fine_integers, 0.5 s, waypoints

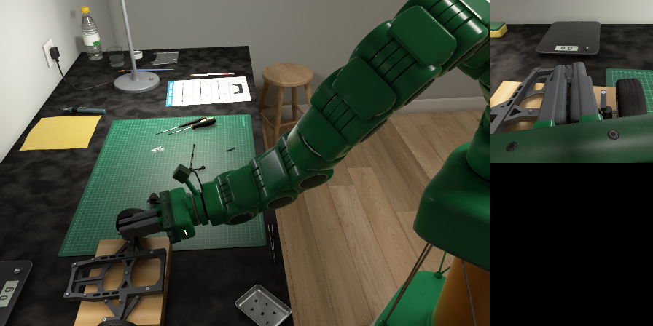R 530 662 867, 57 81 -16, 82 -56 12, 7. Camera -42 941 1431, 56 -60 -58, -74 -67 -2
53012,66150,86658,-17687,-10587,-16039,735

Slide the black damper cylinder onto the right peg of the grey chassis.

52981,66131,86195,-17683,-10630,-16007,0
